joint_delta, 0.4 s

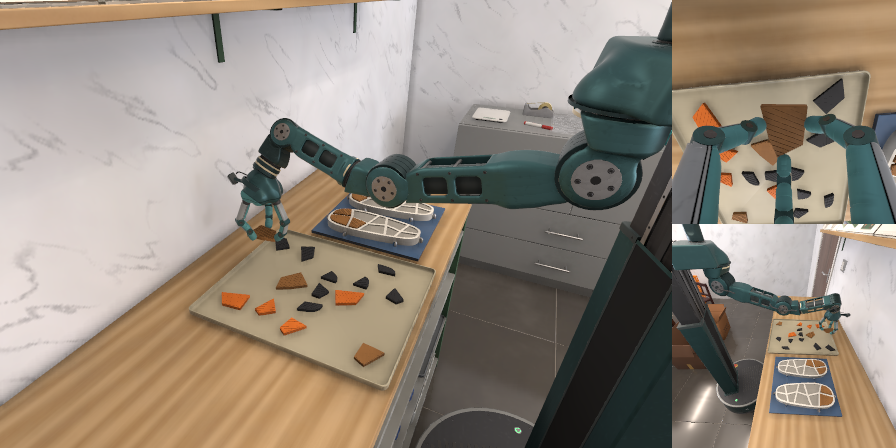R joints 25 67 41 34 -86 124, 672 -206 102, 1 0 -100, -82 -57 0, 53, tips 0 -33 152, 31 18 152, -31 18 152. Torso joints 572. Base. Camera 416 602 622, 9 -85 -51, -99 -11 1

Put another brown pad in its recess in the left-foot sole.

R500493501500504496485t500508497i493492498m505496498 T543
